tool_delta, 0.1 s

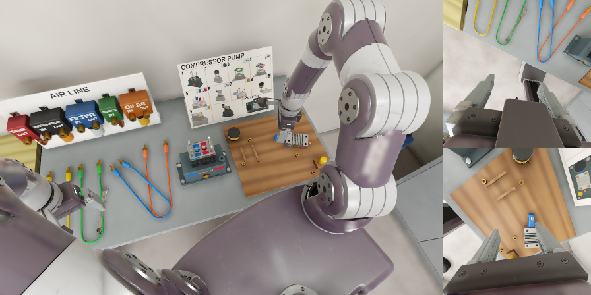R 220 753 486, -1 100 0, 7 0 100, 73. L -337 584 133, 0 100 0, 85 0 52, 94. Base. Camera 906, 0 88 48, 100 0 0

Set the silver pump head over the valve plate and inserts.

R452519517499499507500 L500500500500500500500 B500500500
